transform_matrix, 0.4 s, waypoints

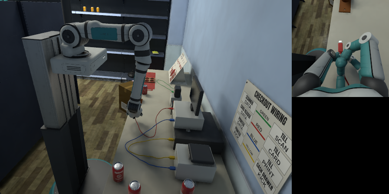R 370 141 53, -7 72 -69, 62 -50 -60, 16, tips 0 17 120, 19 -10 106, 6 7 134, 14 -17 88, -7 -3 134. Base. Camera 511 -938 760, -5 88 -46, 99 9 5
matrix: 0.778 0.623 -0.075 0.370 0.472 -0.503 0.723 0.141 0.413 -0.598 -0.686 0.053; gripper: 0.016; thumb: 0.000 0.017 0.120; index: 0.019 -0.010 0.106; middle: 0.006 0.007 0.134; ring: 0.014 -0.017 0.088; little: -0.007 -0.003 0.134
base: 0.000 0.000 0.000

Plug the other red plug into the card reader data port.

matrix: 0.901 0.426 0.083 0.367 0.255 -0.675 0.693 0.165 0.351 -0.603 -0.716 0.052; gripper: 0.014; thumb: 0.000 0.019 0.118; index: 0.019 -0.010 0.105; middle: -0.004 -0.001 0.124; ring: 0.013 -0.017 0.093; little: 0.002 0.003 0.126
base: -0.001 0.000 0.000
